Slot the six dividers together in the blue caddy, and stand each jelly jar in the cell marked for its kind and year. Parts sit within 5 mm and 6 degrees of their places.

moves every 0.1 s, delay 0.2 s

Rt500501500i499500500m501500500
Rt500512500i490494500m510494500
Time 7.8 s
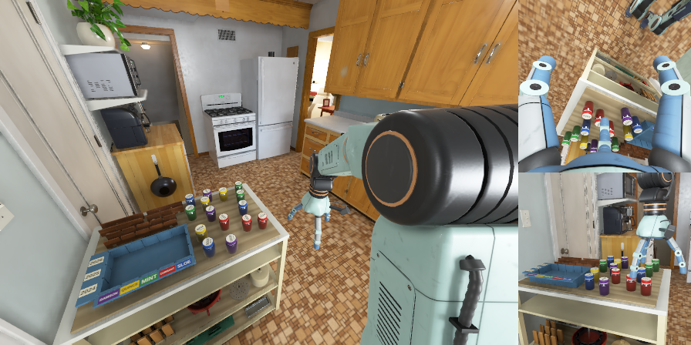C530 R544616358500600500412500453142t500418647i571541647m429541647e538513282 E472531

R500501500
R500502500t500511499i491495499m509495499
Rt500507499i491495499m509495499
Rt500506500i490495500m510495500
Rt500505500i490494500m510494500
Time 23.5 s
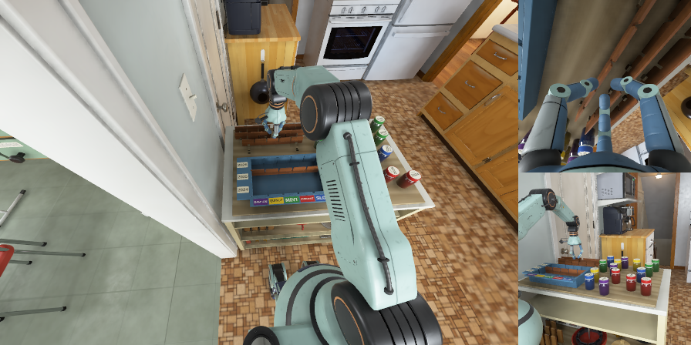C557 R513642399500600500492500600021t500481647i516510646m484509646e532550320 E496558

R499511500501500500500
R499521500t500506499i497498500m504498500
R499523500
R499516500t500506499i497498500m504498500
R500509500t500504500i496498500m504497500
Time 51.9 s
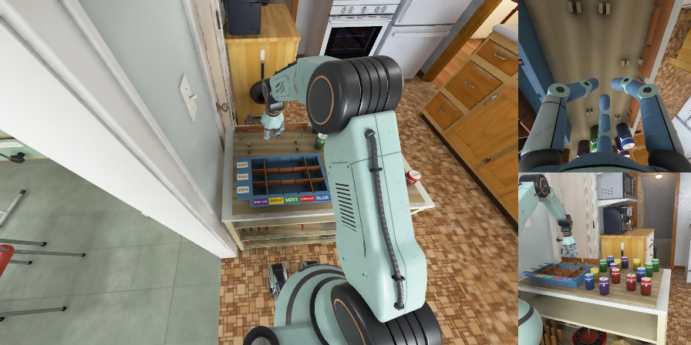C557 R506639397499598519537483591022t500481647i516510646m483509646e529538313 E496558

R479501525504483497500
R479501526504483497500
R478502528504484496500
R477504528504486496500
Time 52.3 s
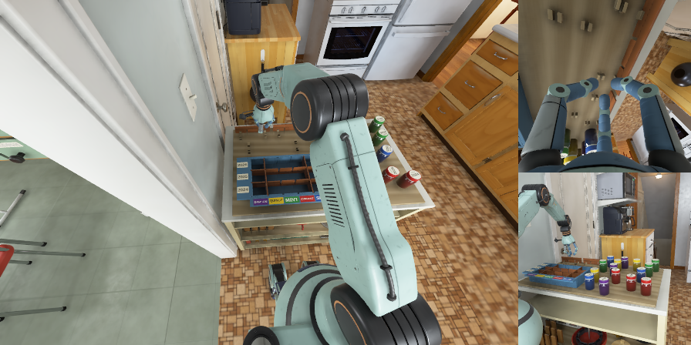C557 R497639408498597524510477597022t500481647i516510646m483509646e524549318 E496558

R481507522503490498500
R489507514
R495504507
R498501502
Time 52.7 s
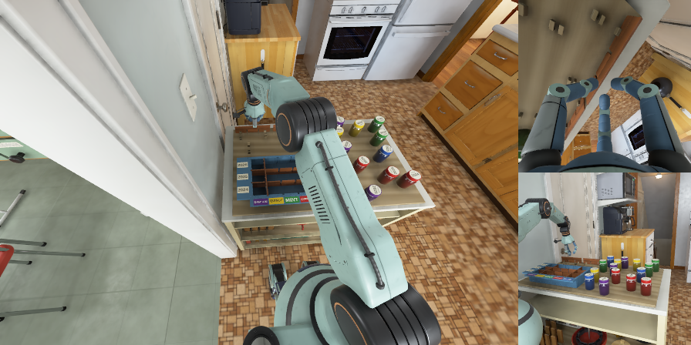C557 R488641419498596527492473596022t500481647i516510646m483509646e520564323 E496558

hold
hold
hold
R499511501
R498521501t500505500i496497500m504498500
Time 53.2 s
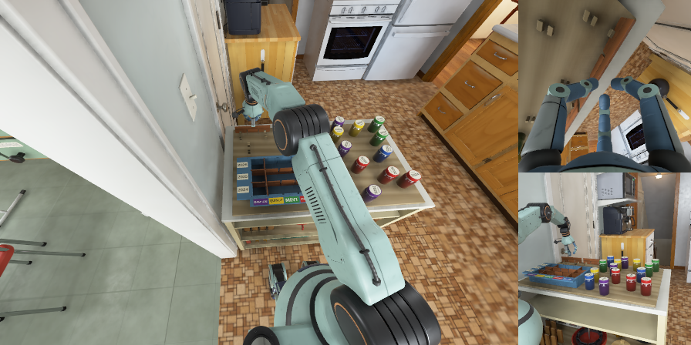C557 R487642420498596528492472596022t500481647i516510646m483509646e519565323 E496558

R499523501
R500516501t500505500i496497500m504498500
R500510500t500505500i495498500m504498500
Rt500505500i496498500m504498500
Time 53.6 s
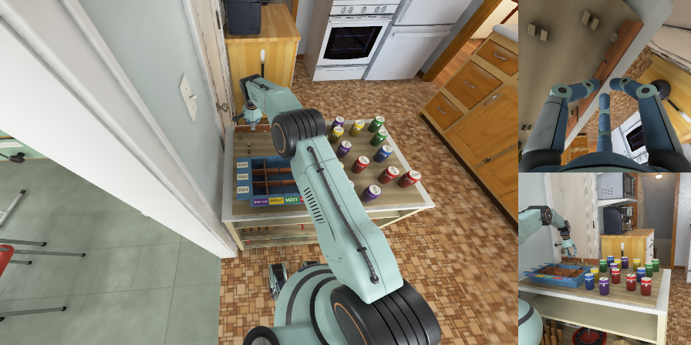C557 R487648420498596528492472596016t500484647i514508647m486508647e519569324 E496558

Rt500503500i495497500m504497500
Rt500499500i495497500m504497500
Ri495496499m505497499
Ri494496499m505496499
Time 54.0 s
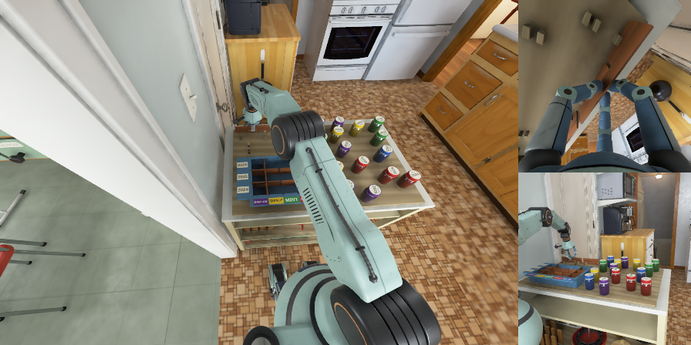C557 R487651420498596528492472596008t500488647i510506647m490507647e519570324 E496558

Rt500503499i498498499m502498499
Rt500514493i485491489m515491490
R500498500t500525485i472484476m527484477
R500489500t500531478i465479464m534480465
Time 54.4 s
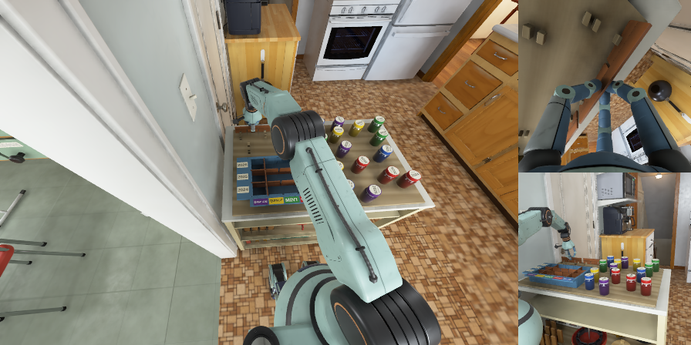C557 R487651420498596528492472596004t500486647i506504648m493504647e519570324 E496558

R500478500
R500465500500501500500i467480466m533481467
R501457497499503500500
R505461488498508501500
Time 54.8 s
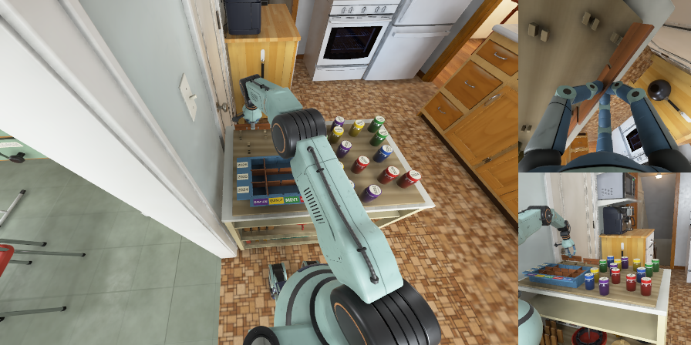C557 R487644420498596528492472596000t500489646i504503646m495503645e519566323 E496558

R509472478497513502500
R511485473497517503500
R512494472497517503500
R512498472497517502500
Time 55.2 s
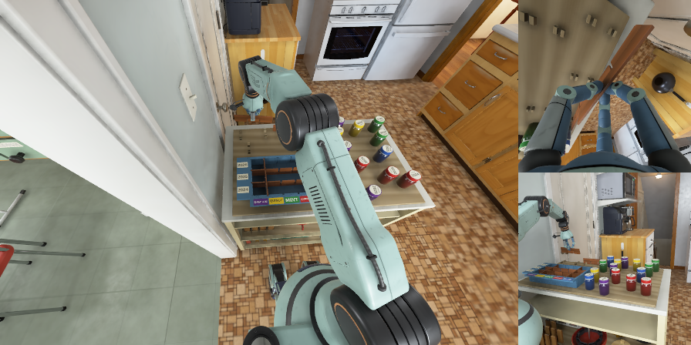C557 R490630413499597525507475597000t500489646i504503646m495503645e521550318 E496558

R512499472497518502500
R511500471497518502500
R511500471496518502500
R511499471496518502500
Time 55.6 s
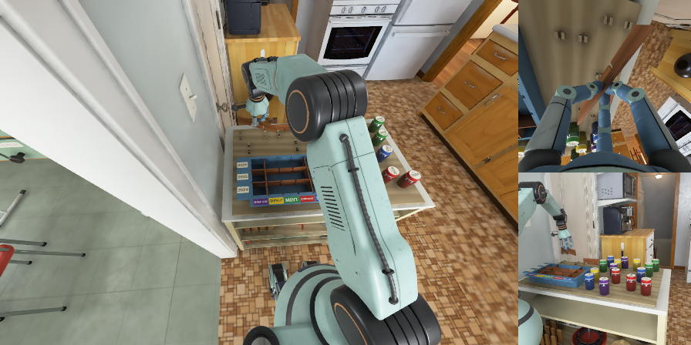C557 R495629401502598521533479592000t500489646i504503646m495503645e524538311 E496558

R512500472497517501500
R512500472497517501500
R512500471497518501500
R512500471497518501500
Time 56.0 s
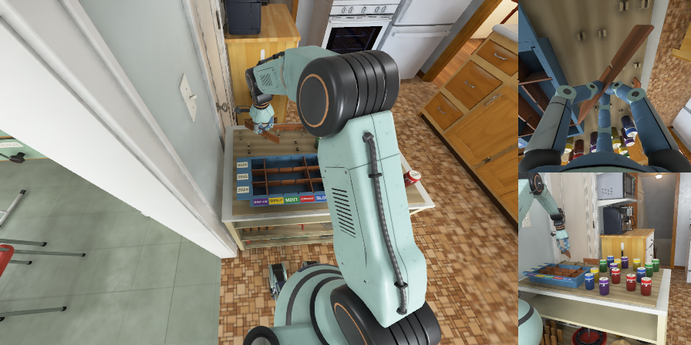C557 R500629388504599516557484581000t500489646i504503646m495503645e527529305 E496558

R511499472498517500500
R512499471498518500500
R511500471498518500500
R512500472498518500500
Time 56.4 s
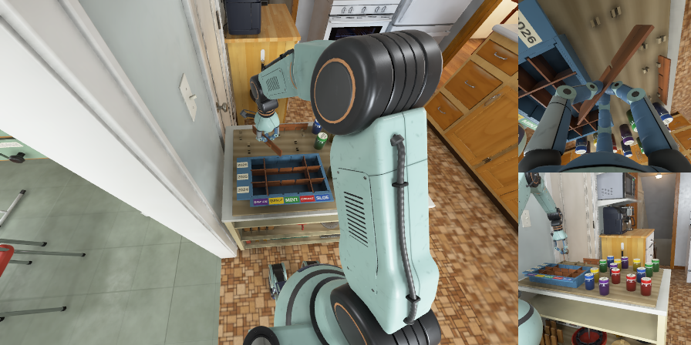C557 R505629376507599512577487563000t500489646i504503646m495503645e530522298 E496558

R511500472498518500500
R512500471498518499500
R512500471498518499500
R511500472498518499500
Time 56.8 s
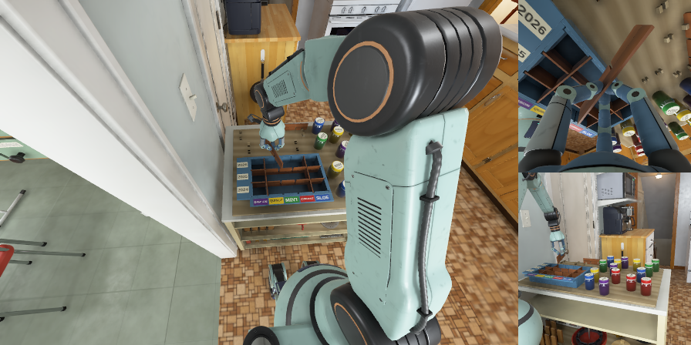C557 R511629363509599507591489540000t500489646i504503646m495503645e532517292 E496558

R512502471498517499500
R512508470498514499500
R511513472499510499500
R507514482500505500500
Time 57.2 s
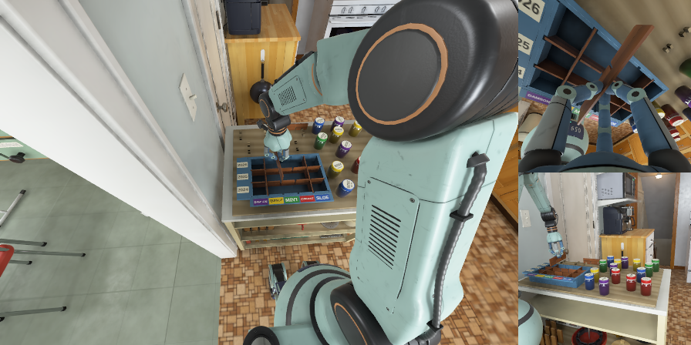C557 R516630350512599503598488515000t500489646i504503646m495503645e534513286 E496558

R503512493500502500500
R501507499
R500502500499500500500
hold
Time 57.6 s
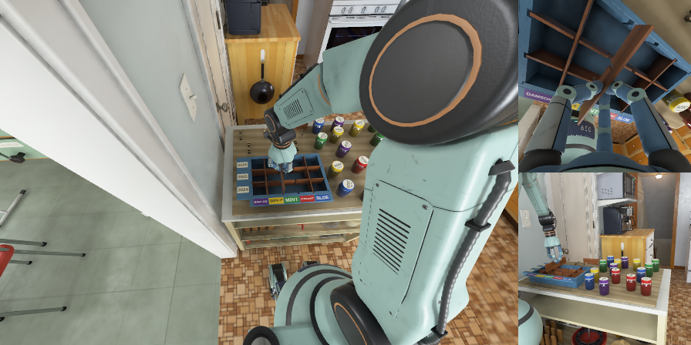C557 R519635344512599502599487508000t500489646i504503646m495503645e535512286 E496558

hold
hold
R500504501500498502500
R500507502500496504500
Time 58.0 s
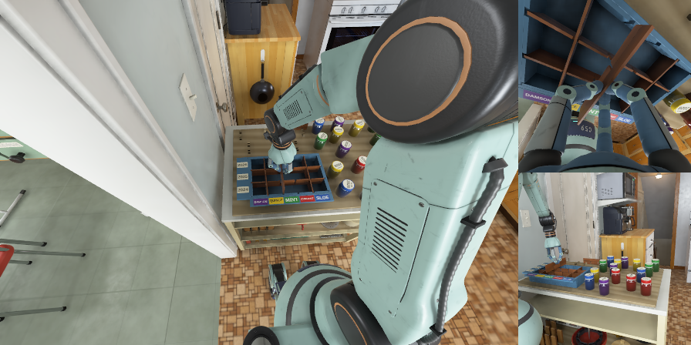C557 R519636344512599501599488508000t500489646i504503646m495503645e535512286 E496558

R500509501500497504500
R500509501
R500507502
R500505503
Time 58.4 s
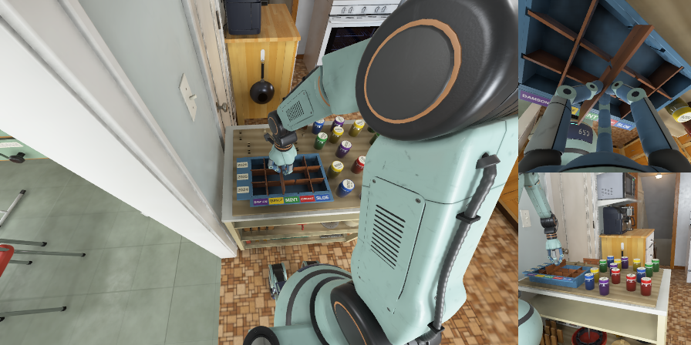C557 R518639344508600501599492512000t500489646i504503646m495503645e535513288 E496558

R500507501
R500510500
R500515500
R500518501
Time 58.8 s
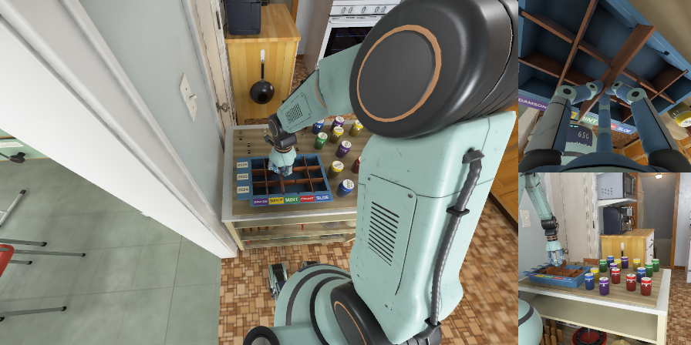C557 R519642345508600501599492512000t500490646i504503645m494503645e534515290 E496558

R500518501
R500516500
R500512500
R500508500
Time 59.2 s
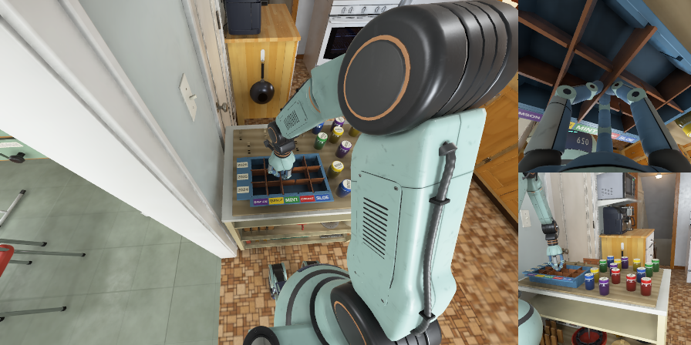C557 R518649344508600501599492512000t500490645i504503645m495503645e533518294 E496558

hold
R501504500
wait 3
R500503499t500515492i481488486m519489487
R500502499t500501500i499500500m501500500
Rt500498500i502501500m498501500
R501499500t500496499i503501499m497501499
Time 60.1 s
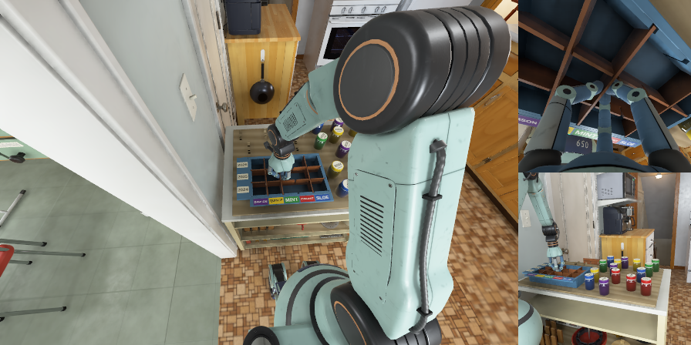C557 R518650345507600501599493512000t500489646i505504646m494504646e533519295 E496558

R501487501t500492499i509505499m491504499
R501476505t500491500i512505500m489505500
R504475519501495500500t500494501i509504501m492504501
R508481533501489500500t500500501
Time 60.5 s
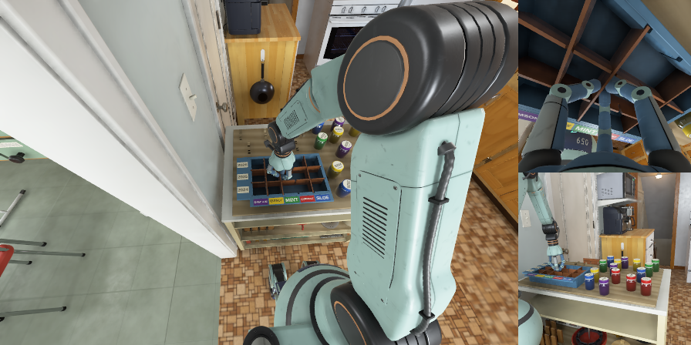C557 R519644346508600501599492512016t500481645i512508645m487507645e534516292 E496558

R509490536500485500500i501500501m499501501
R508496533500482500500m500500501
R507499530501481500500
R507500529502481501500
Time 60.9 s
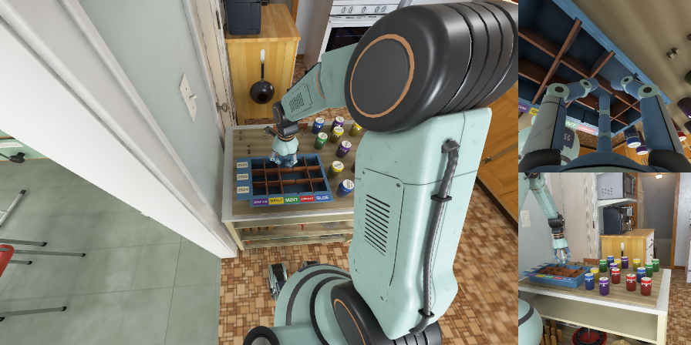C557 R522639358507600503595492529022t500481646i517510647m483510646e536518294 E496558

R508501530502481500500
R508500530501481500500
R507500530501481500500
R507500530502481500500
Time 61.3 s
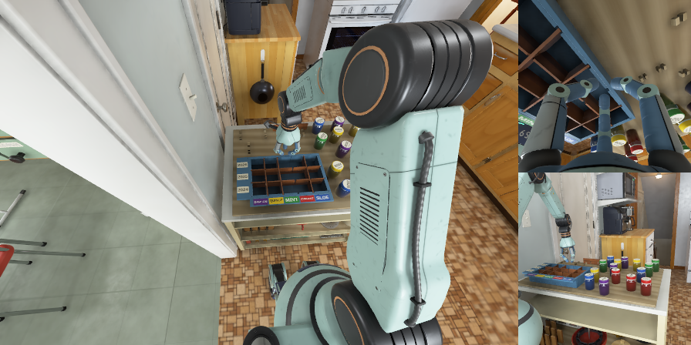C557 R525639371505600506583492555022t500481646i517509647m484509647e537522300 E496558

R507500530502482499500
R508500529502482499500
R507501529502481499500
R507501529502481499500
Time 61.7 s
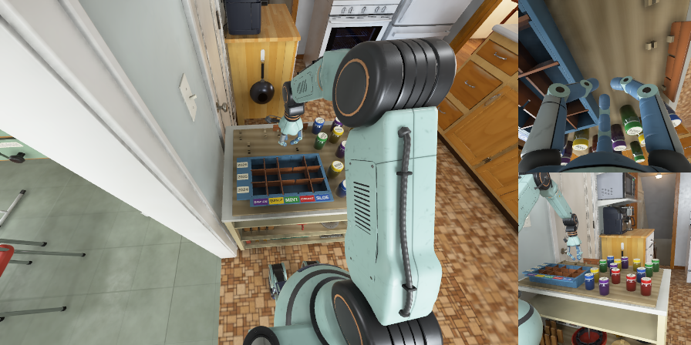C557 R528639386503599510562490578022t500481646i517509647m484509647e539530308 E496558

R507500529502482499500
R507500530502482499500
R507500530502481499500
R508500529503481499500
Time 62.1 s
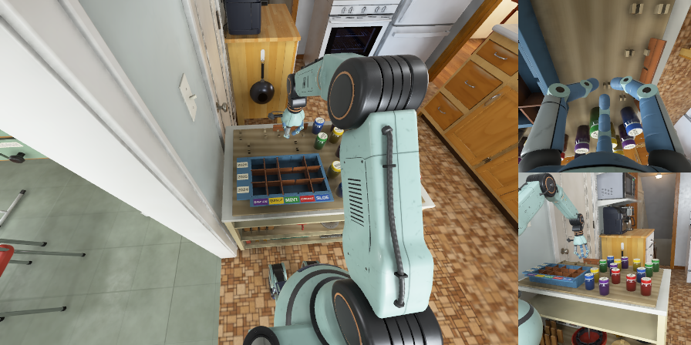C557 R531639399501599513537488592022t500481646i517509647m484509647e540538315 E496558

R508501530503481498500
R507501530502482498500
R508502532502482498500
R508504533503483498500
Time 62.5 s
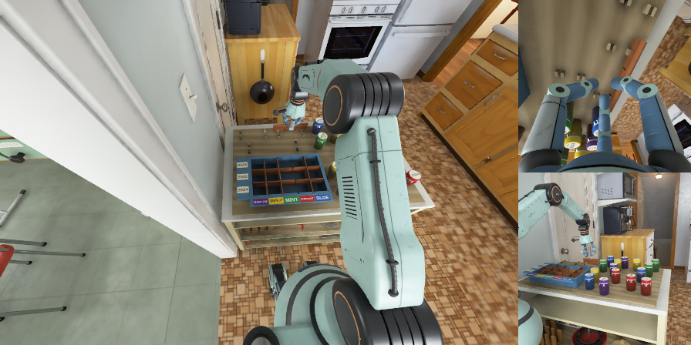C557 R534639412500599516509485598022t500481646i517509647m484509647e542548321 E496558

R506507527502489499500
R504508517501495500500
R502505509
R501502503
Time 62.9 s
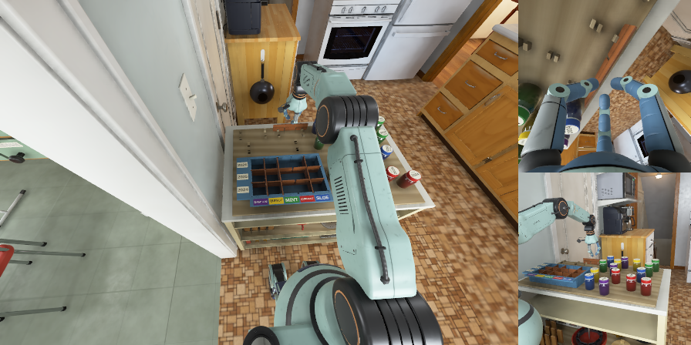C557 R537641423498598517492483598022t500481646i517509647m484509647e544563327 E496558

hold
hold
hold
R500511500
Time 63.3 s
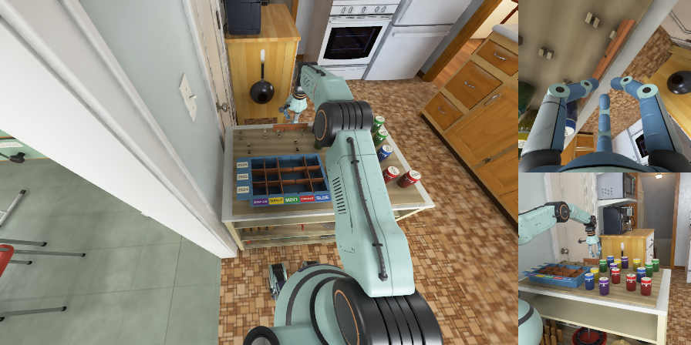C557 R537642424498598518492482598022t500481646i517509647m484509647e544565328 E496558

R499521500501501499500t500504501i495497500m505497500
R499522500
R500517500t500505500i495497500m505497500
R500509500t500506500i495497500m505497500
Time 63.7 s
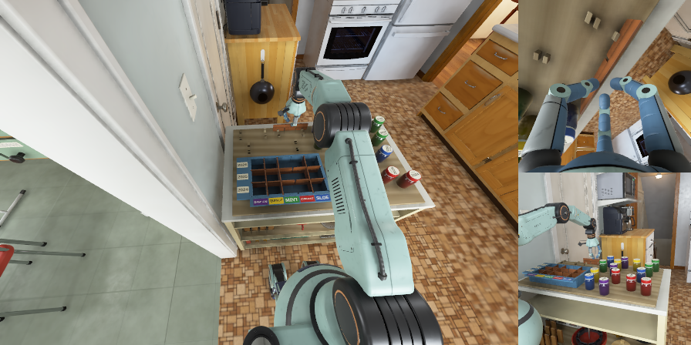C557 R537649424499598519492481598015t500484647i514508647m486508647e543567328 E496558

R500503500t500506500i495497500m505497500
Rt500503500i495497500m505497500
Rt500500499i494496499m506496499
Rt500508496i492495495m508495495
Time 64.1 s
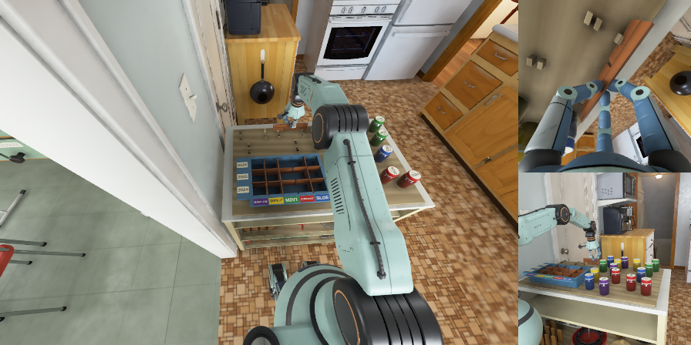C557 R537651424499598519492481598006t500488648i509506648m491506648e543568329 E496558

Rt500520489i479487483m521487483
Rt500530481i469481470m531481470
Rt500532477i467480465m533480465
R500498501t500531478i467480467m533480467
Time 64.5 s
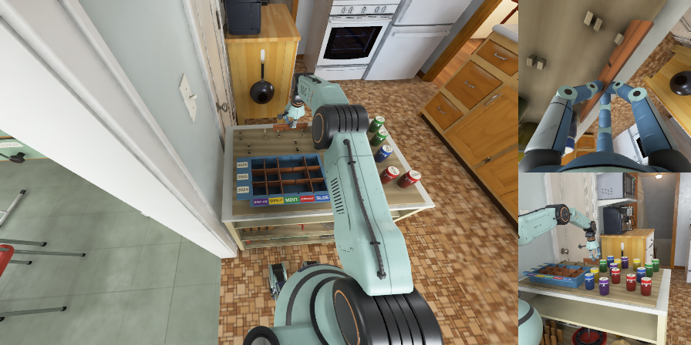C557 R537651424499598519492481598000t500490647i505504646m495504646e543568329 E496558

R500489501m532480467
R500478501
R500464500500501501500
R500456498500503501500
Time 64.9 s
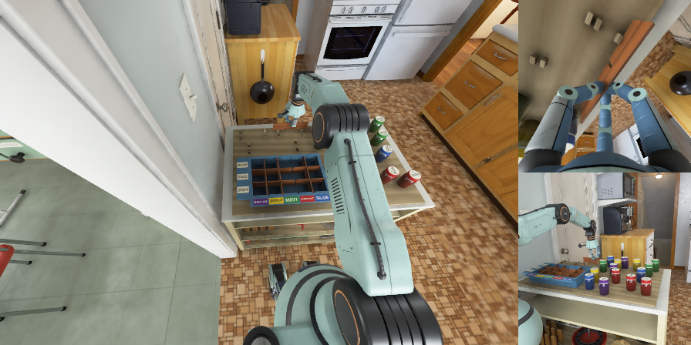C557 R537647424499598519492481598000t500491646i505504645m495504645e543566328 E496558

R499461488499508501500
R498473478498513501500
R498483473498517502500
R499493471498517502500
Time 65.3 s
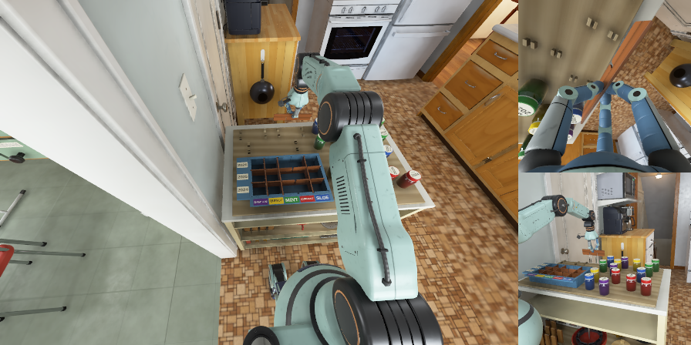C557 R536631419500598518504482598000t500491646i505504645m495504645e543553323 E496558

R499497470497517502500
R498499470497518502500
R498500470498518501500
R499500470498517501500
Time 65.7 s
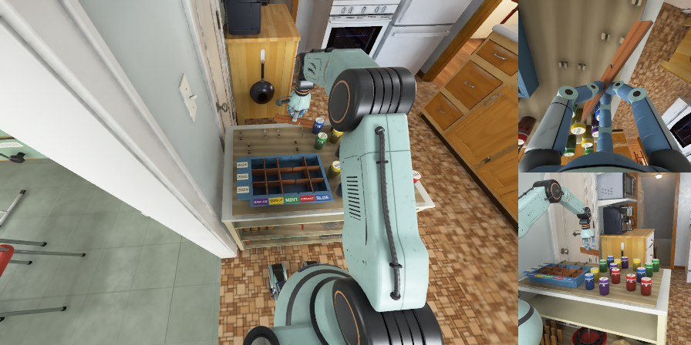C557 R536629406501599515531486594000t500491646i505504645m495504645e543539315 E496558

R499499470498518501500
R499499470498518501500
R498500470498518501500
R498500470498518501500
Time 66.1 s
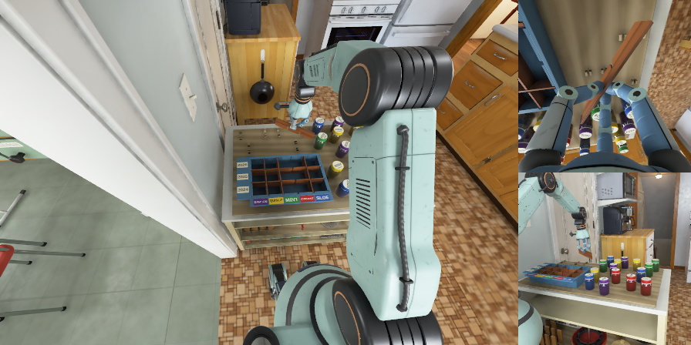C557 R536629393503599512555488583000t500491646i505504645m495504645e542529308 E496558

R498500471498517501500
R498500471498517501500
R499499471498518500500
R499499470498518500500
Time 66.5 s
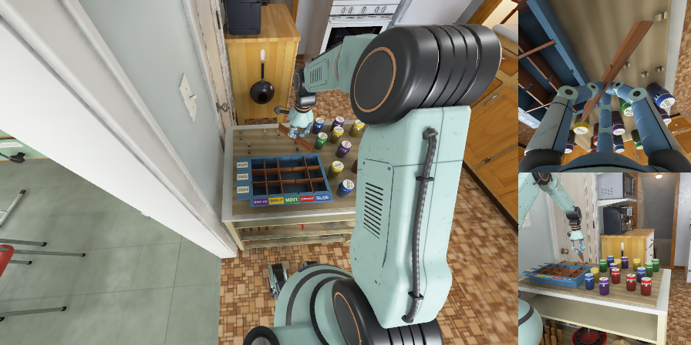C557 R535629380504600509575491566000t500491646i505504645m495504645e542522301 E496558

R498500470498517500500
R498500470498518500500
R498500470499518500500
R499500470499517500500
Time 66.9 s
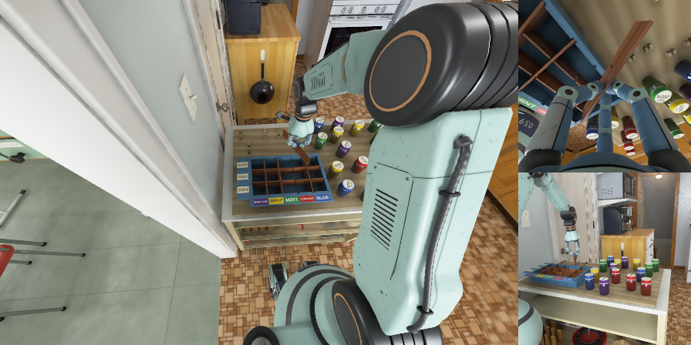C557 R534629367506600505590492543000t500491646i505504645m495504645e542516294 E496558

R499501470499518500500
R499502470499517499500
R498507470499514499500
R498513471499510500500
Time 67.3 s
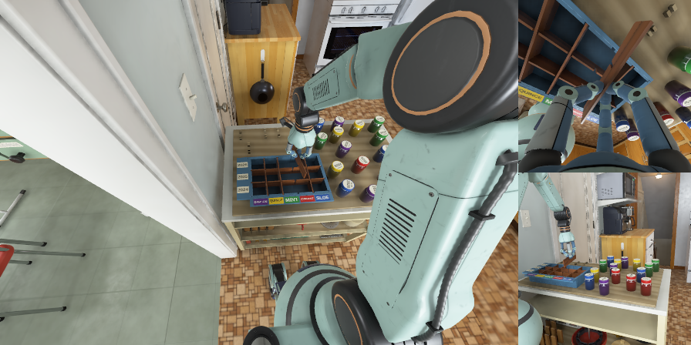C557 R534629353508600503598492518000t500491646i505504645m495504645e542512286 E496558

R499514482499505500500
R500511493
R500507499
hold
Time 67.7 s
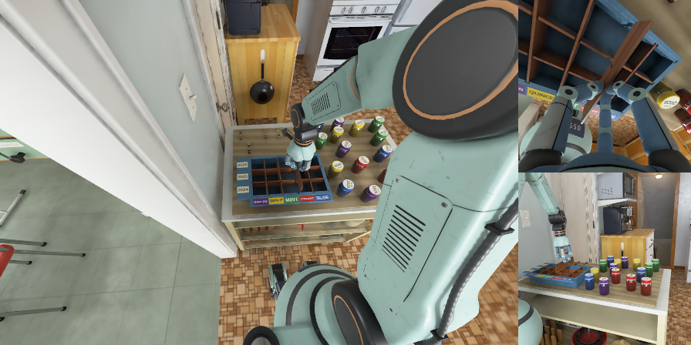C557 R534635345508600501599492508000t500491646i505504645m495504645e541511285 E496558

hold
hold
hold
R499503500499501502500
R499506500499502504500
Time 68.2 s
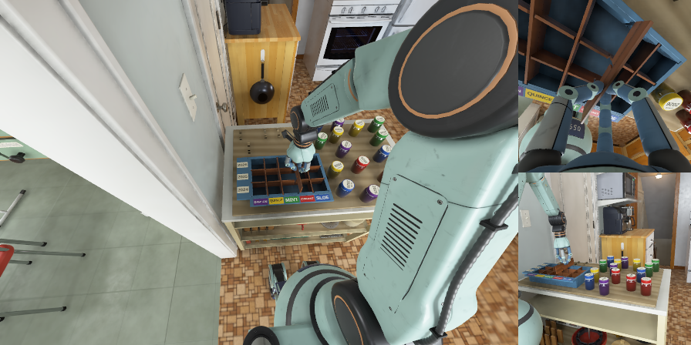C557 R534635345508600501599492508000t500491646i505504645m495504645e541511285 E496558

R500509500500502503500
R500509500500501501500
R499507502
R499505503
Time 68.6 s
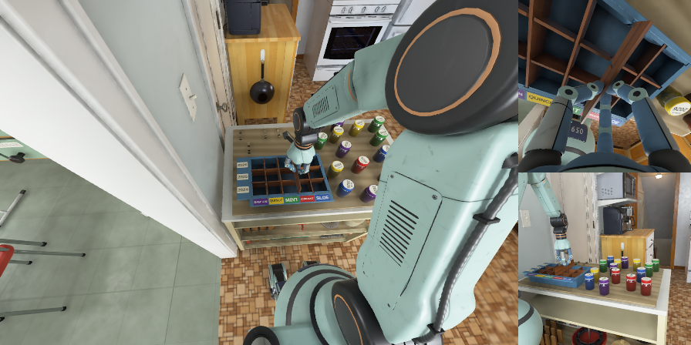C557 R533639345505600500600495506000t500491646i505504645m495504645e542512288 E496558

R500507502
R500510500
R500515500
R500518500
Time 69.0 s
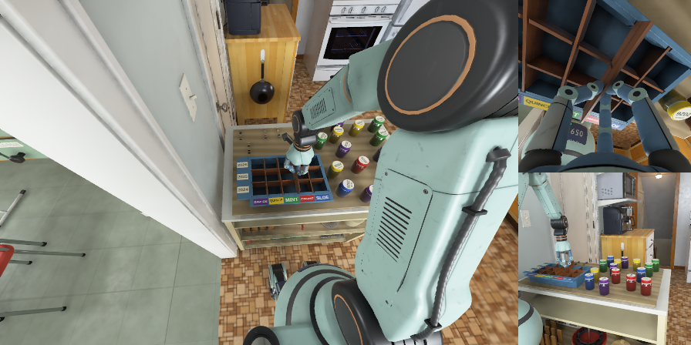C557 R533642345505600500600496506000t500491646i505504645m495504645e541514290 E496558

R500518501
R500516500
R500511500
R500507500
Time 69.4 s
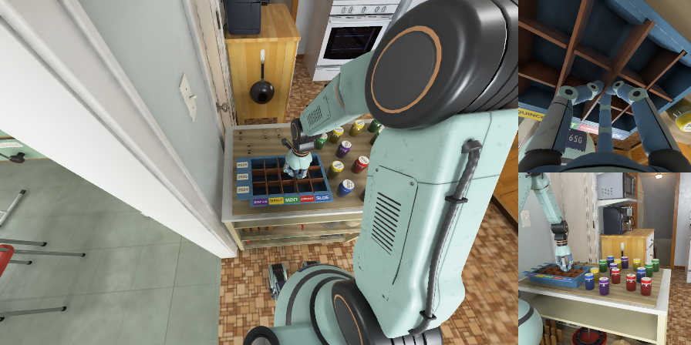C557 R533649345504600500600496506000t500491646i505504645m495504645e540517294 E496558

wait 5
Rt500516491i481488486m518488486
R500503499t500499500i499500500m501500500
R500502499t500498500i502501500m498501500
R500500499t500496500i503502500m496502500
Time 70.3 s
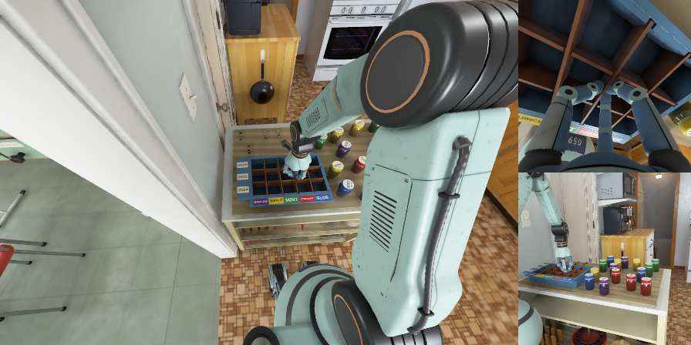C557 R533649345505600500600495506000t500490646i506505646m495505646e540517295 E496558

R500491499t500492500i507504499m490504500
R500479499t500498500i501500500m495501501
R500469500t500489500i511505500m486506501
R500467500t500479500i520510501m480510501
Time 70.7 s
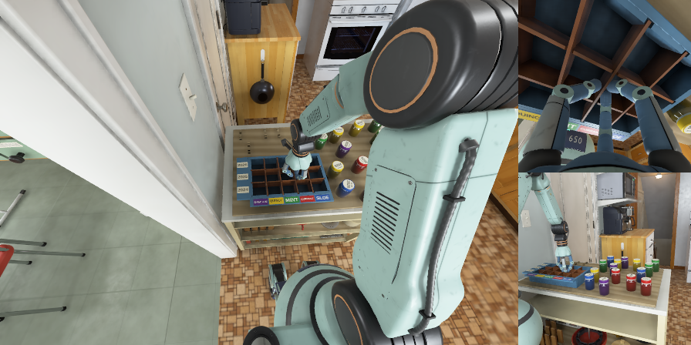C557 R533645345505600500600495506013t500483647i511508646m489508646e541515292 E496558

R500473501t500481500i519510500
R500483500
R500492500
hold
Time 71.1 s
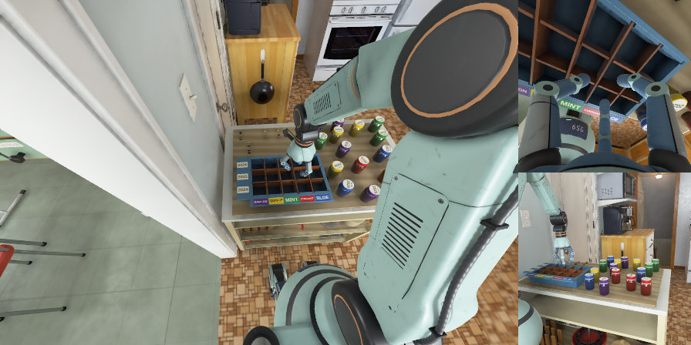C557 R533634345504600500600496506050t500465647i528516647m472516647e542511286 E496558

hold
Rm499500500
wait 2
B500498500
B500494500
B500489500
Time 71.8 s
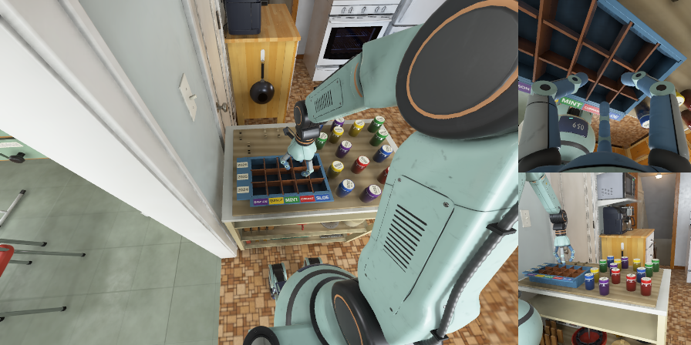C557 R533633345505600500600495506056t500464647i531518646m469518647e542510284 E496558

B500483501
B500478501
B500473501
R501499500 B500470501
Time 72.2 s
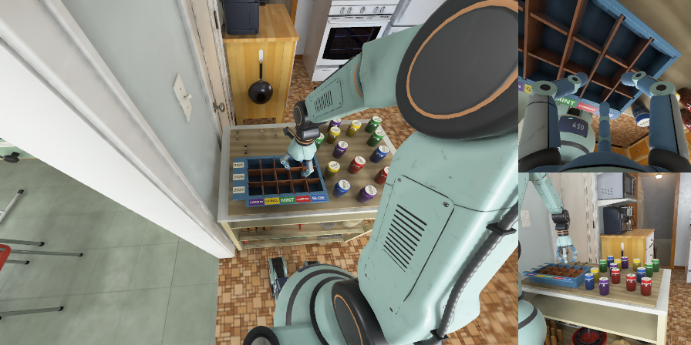C557 R533633345505600500600495506056t500464647i531518646m468518647e542510284 E496558

B500467501
B500465501
B500464501
B500465501
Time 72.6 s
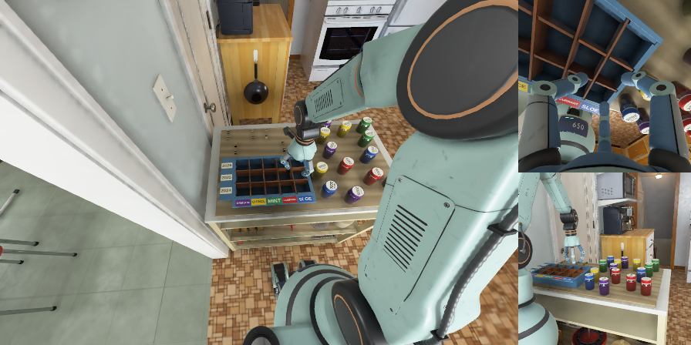C557 R533633345505600500600495506056t500464647i531518646m468518647e543510284 E496558

B500467501
B500469501
B500472500
B500476500
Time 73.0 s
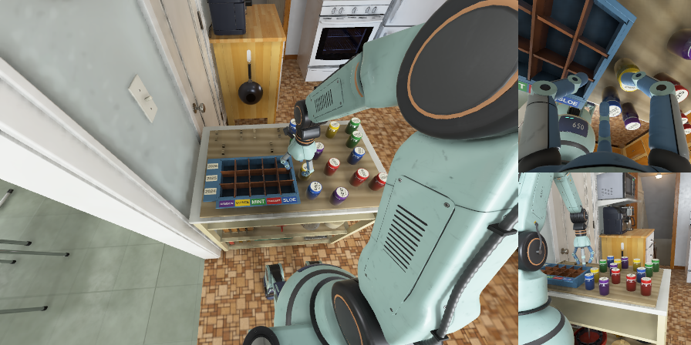C557 R533633345504600500600496506056t500464647i531518646m468518647e542510284 E496558

B500480501
B500486501
B500492500
hold
